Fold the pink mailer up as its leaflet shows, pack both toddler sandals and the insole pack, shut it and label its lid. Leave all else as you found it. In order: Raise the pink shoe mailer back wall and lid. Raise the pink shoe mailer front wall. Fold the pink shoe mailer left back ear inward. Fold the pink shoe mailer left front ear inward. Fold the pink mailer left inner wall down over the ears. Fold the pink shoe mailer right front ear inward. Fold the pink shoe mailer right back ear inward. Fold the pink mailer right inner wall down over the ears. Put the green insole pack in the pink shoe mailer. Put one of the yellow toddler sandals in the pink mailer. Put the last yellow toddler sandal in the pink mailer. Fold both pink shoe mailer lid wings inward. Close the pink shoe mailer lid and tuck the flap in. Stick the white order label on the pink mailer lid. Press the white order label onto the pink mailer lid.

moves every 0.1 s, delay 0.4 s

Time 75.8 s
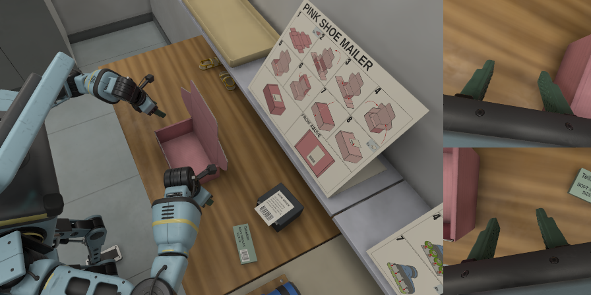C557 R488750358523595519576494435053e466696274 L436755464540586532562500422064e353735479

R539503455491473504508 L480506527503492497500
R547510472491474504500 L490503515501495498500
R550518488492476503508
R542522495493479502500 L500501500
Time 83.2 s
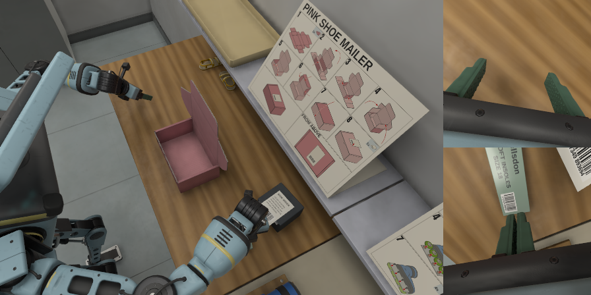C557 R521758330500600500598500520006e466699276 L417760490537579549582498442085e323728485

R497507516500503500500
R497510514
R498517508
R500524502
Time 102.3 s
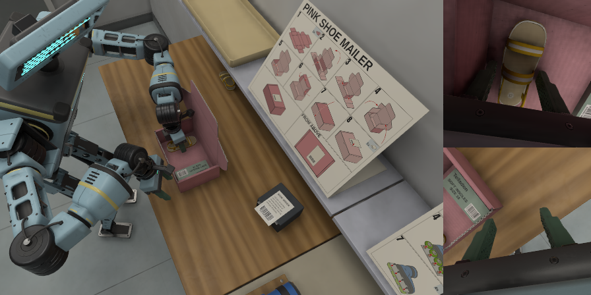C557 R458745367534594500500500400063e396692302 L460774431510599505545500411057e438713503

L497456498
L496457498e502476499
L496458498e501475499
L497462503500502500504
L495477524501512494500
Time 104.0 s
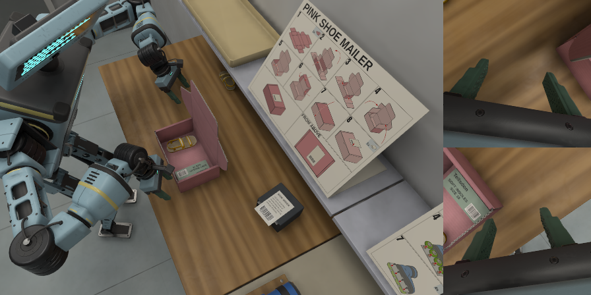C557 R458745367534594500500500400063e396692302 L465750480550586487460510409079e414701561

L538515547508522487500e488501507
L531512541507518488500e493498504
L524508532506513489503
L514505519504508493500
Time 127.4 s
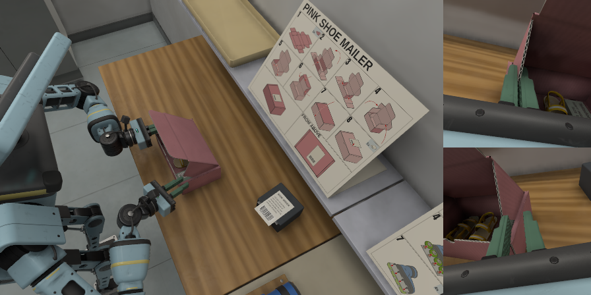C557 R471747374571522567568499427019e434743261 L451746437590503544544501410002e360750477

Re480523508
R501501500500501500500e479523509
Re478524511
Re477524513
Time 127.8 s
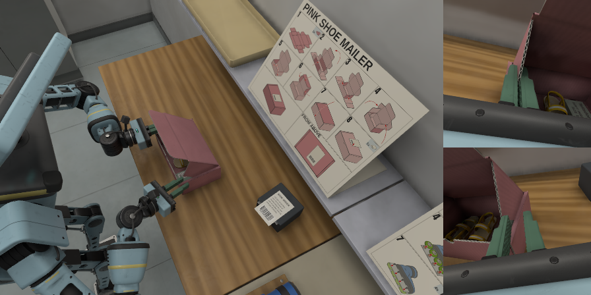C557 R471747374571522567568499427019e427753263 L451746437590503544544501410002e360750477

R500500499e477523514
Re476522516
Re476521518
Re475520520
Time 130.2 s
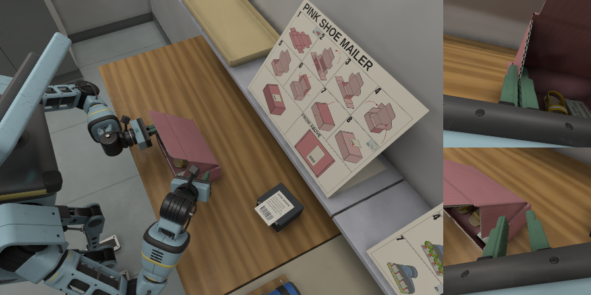C557 R487729376525558577597488478026e444749285 L451746437590503544544501410002e360750477

R469496546485484500500
R468495546486484500503e504463547
R468495545487484500500e502456542
R468495544487485499503e496458544
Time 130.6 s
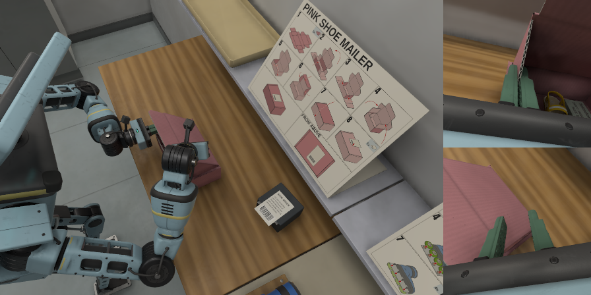C557 R479718398511577563598482505035e458728313 L451746437590503544544501410002e360750477

R467497544488485500500e488465549
R468500535490488501500e486474541
R476509514495494500500
R484516498499498500519
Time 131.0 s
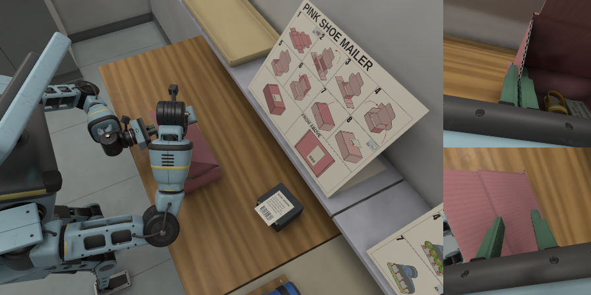C557 R467716415498588548594486530038e459715329 L451746437590503544544501410002e360750477

R491520493
R493521495500500500511
R495525497
R498527499500500500495
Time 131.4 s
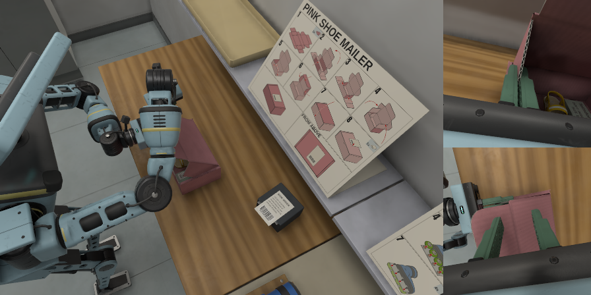C557 R454717429492594534588491547041e455705344 L451746437590503543543501410002e360750477

R502528500501500498500
R505527502504500492486
R507520502509500483500
R506511502511500480500
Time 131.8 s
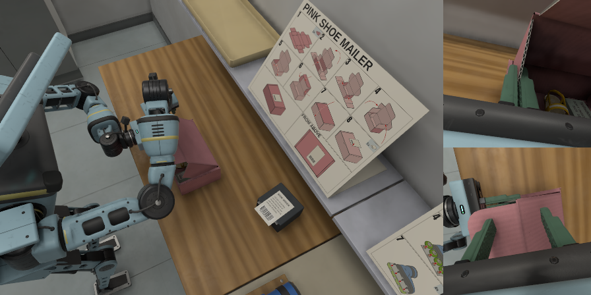C557 R450727427491594534588491547065e455714341 L451746436590503543543501410002e360750477

R503507501507500488500
R502504500500501500508
R501502499493501511500
R498496499491500517509
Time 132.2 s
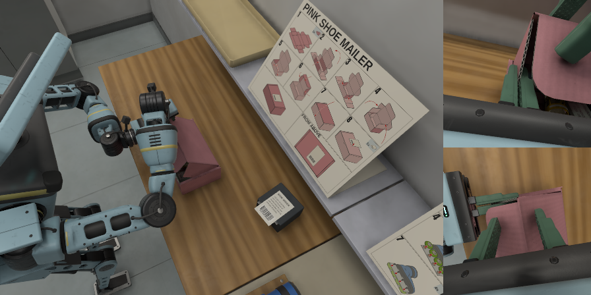C557 R452735428503591540586477546050e456719337 L451746437590504543543501410002e360750477

R496487498492500514500
R496484497495500509500 L500500500500500499514
R498489498 L499500499
R500497500500500501500
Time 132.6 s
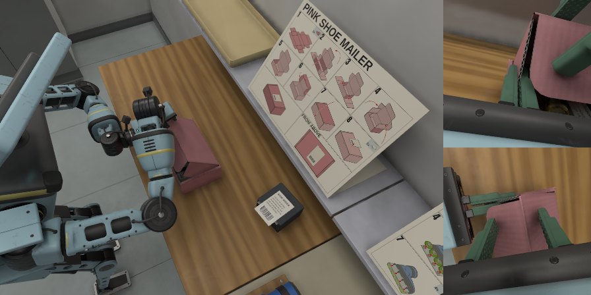C557 R452735428502592540586478546065e456718338 L451746437590504544544501410002e360750477

L500501500
L494501498500499501500
L479500490498498503500e500505496
L470499489496502507503e492500505
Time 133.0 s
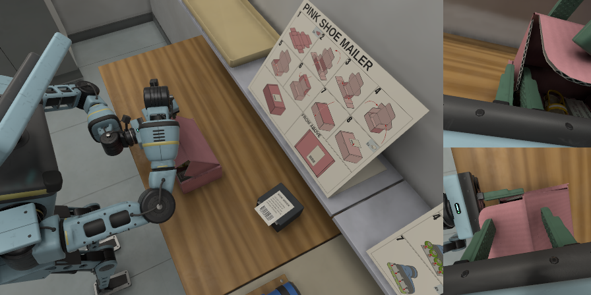C557 R450730427491594534588491547066e455715340 L451746437590504544544501410016e360750477

L474499503496515512500e469481532
L483498517496526514500e449458553
L490497522497529515500e445443553
L495496522498528515500e448438542
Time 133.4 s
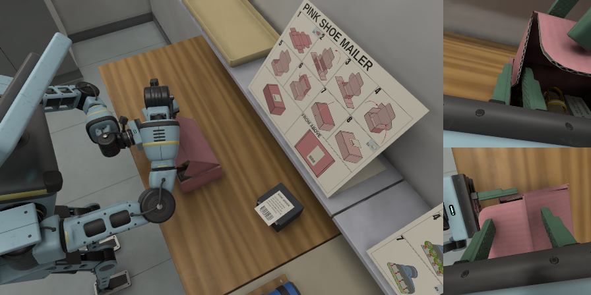C557 R450730427491594534588492547066e455715341 L445746434589508544544500410017e359751477

L498495519499524513500
L500494517499519511500
L502496514500515509500
L502496513501514508500
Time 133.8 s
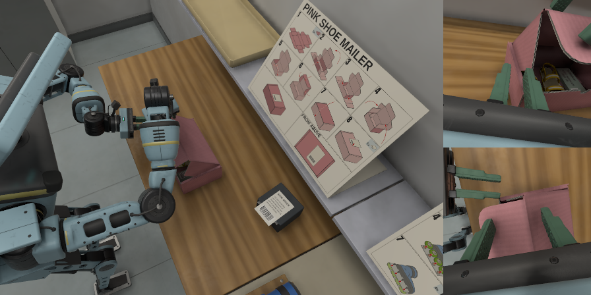C557 R450730427491594534588492547066e455715341 L438745441595529510510502400019e337730498

L501496513501514508500e492467506
L510501514502514508496
L529512516506514507500
L542521515510514506491e543481496
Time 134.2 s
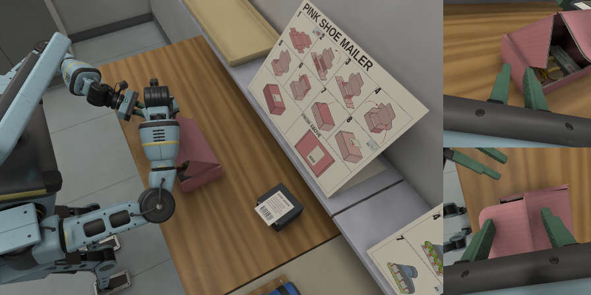C557 R450730427491594534588492547066e455715340 L438743447590542486484502401019e329717502

L541522514510514505500e547483492
L537519514509513505500e539495491
L534518513509513505497e536514489
L535519511509514504500e538528485
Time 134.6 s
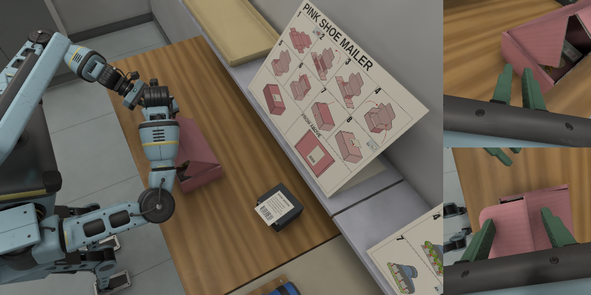C557 R450730427491594534588491547066e455715340 L444744453580553471464503407015e333706504

L538521510508516504500
L537521505508516504495
L532520494507516504500
L527519485505517504500
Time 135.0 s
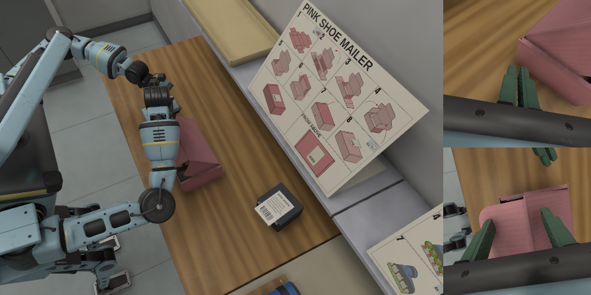C557 R450730427491594534588492547066e455715341 L464754460567564463443513419004e355708498

L524518482505516504500
L516512488503510502500
hold
L500500502501500500500
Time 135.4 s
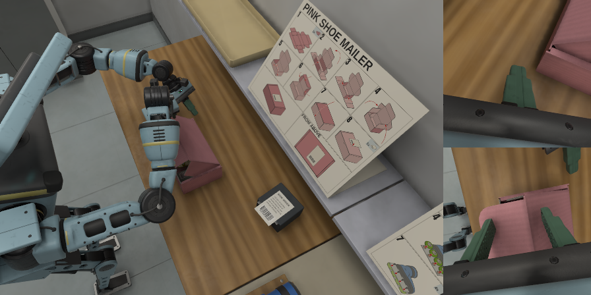C557 R450730427491594534588492547066e455715341 L479763459552572455423516438000e376715484

hold
hold
hold
R506504502500500500497 L498500492
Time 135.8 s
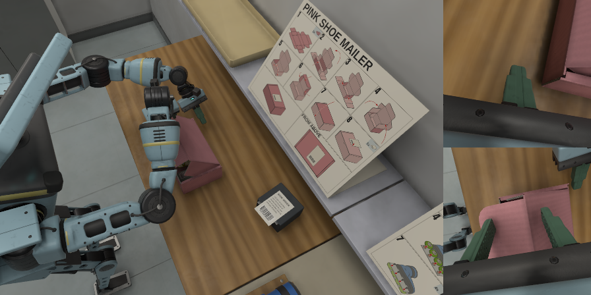C557 R450730427491594534588492547066e455715341 L484767455544575450416516448000e383717477

R511508503501501499490 L496500484
R509512503503501494500 L497501485500501500500
R505514501505500488494 L498500490
R502512501508500484500 L498500492
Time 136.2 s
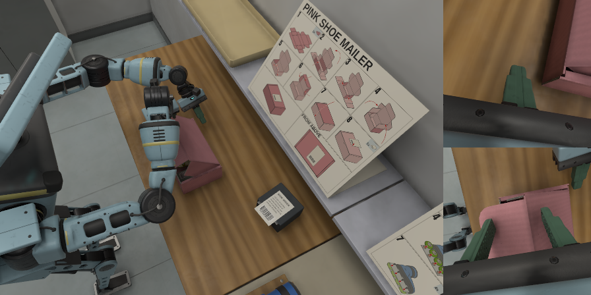C557 R450730427491594534588492547066e455715341 L484767454544575451416516448000e383716478

R501511501510500481495e504510481
R500511500511500480500
R500511500511500480497
R499513499509500482500
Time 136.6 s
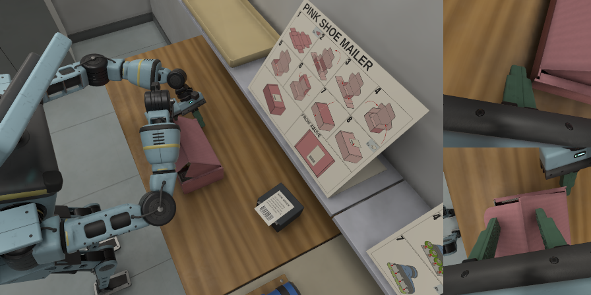C557 R454735428502592539586479546051e456719337 L483767449544575451416516449000e382716479

R498513498508500485500
R497514498507501487500
R497514498506501488500
R496514498505500490500
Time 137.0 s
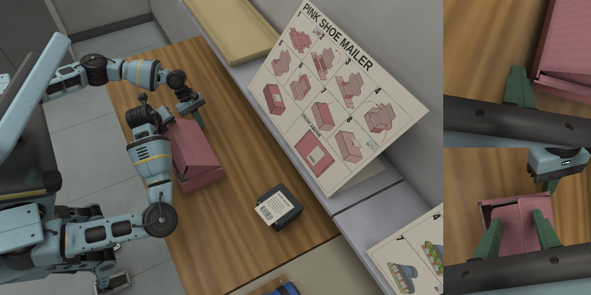C557 R453739428527581553576449540044e457724329 L483767449544575451415516449000e382716479

R497512498504500494507
R497509498499500503500
R496505497493500514509
R496503498490500519500
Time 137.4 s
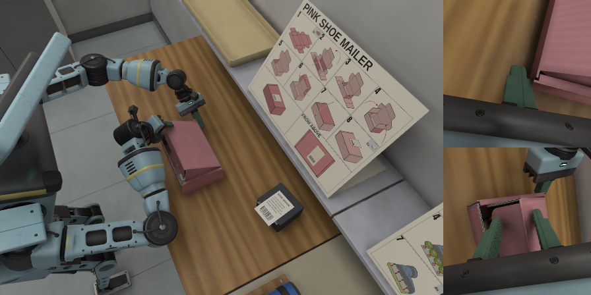C557 R451744427540570559566433535044e456729326 L483767449544575451415516449000e382716479

R495503497489500519505
R493506496490500518500
R492509496492500517500
R493514497493500514500
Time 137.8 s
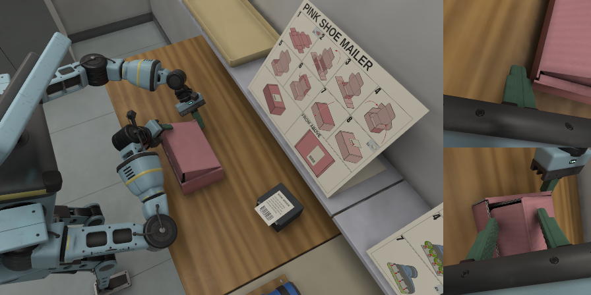C557 R449748426537572558569437536056e456731325 L483767449544575451415516449000e382716479

R495516497495500510500
R496518498497500506500
R498518499498500503500
R499511499
